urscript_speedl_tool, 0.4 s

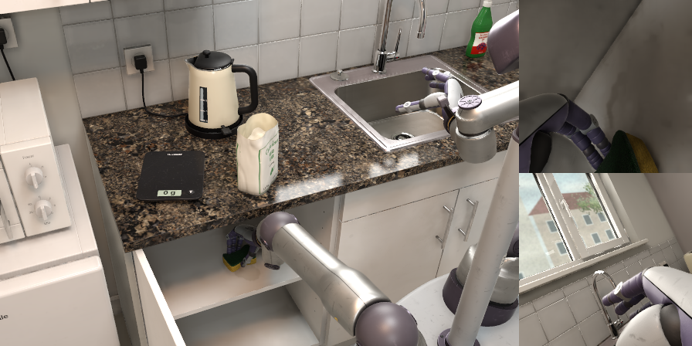R 377 640 1214, -62 32 72, 62 -37 69, 106, tips 16 -12 136, 28 115 137, 5 116 138, -18 116 134. L -58 1278 1313, -38 92 -1, 43 17 -89, 42, tips 16 -16 137, 25 -74 138, 5 -74 138, -13 -68 134. Camera 1826, 0 59 81, 100 -1 0

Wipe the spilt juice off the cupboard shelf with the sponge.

speedl(in_tool([0.000, 0.000, 0.000, 0.00, 0.00, 0.00]), a=5) # right
rq_move(0) # right
set_thumb([0.000, 0.000, 0.000]) # right
set_index([0.000, 0.000, 0.000]) # right
set_middle([0.000, 0.000, 0.000]) # right
set_ring([0.000, 0.000, 0.000]) # right
speedl(in_tool([0.037, 0.149, -0.042, 0.00, 0.00, 0.00]), a=5) # left
rq_move(191) # left
set_thumb([0.000, 0.000, 0.000]) # left
set_index([0.000, 0.000, 0.000]) # left
set_middle([0.000, 0.000, 0.000]) # left
set_ring([0.000, 0.000, 0.000]) # left
